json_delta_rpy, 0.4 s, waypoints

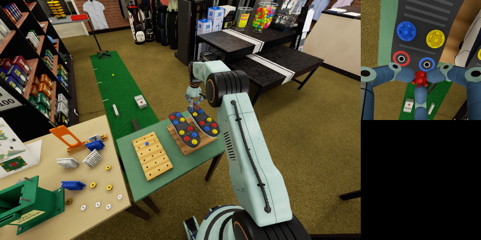R 637 -114 168, -1 1 -100, 9 100 1, 18, tips 0 -18 132, 15 9 131, -14 8 131. Base. Camera 45 184 773, 62 -22 -76, -34 -94 0

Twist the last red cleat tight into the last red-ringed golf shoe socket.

{"arm": {"position": {"x": 4.6, "y": -35.0, "z": -7.8}, "rotation": {"roll": -0.4, "pitch": 0.0, "yaw": 8.0}, "grip": 0.02, "thumb": {"thumb_x": 0.0, "thumb_y": 7.0, "thumb_z": -3.4}, "index": {"index_x": -9.5, "index_y": -5.9, "index_z": -6.4}, "middle": {"middle_x": 9.5, "middle_y": -4.8, "middle_z": -6.3}}}
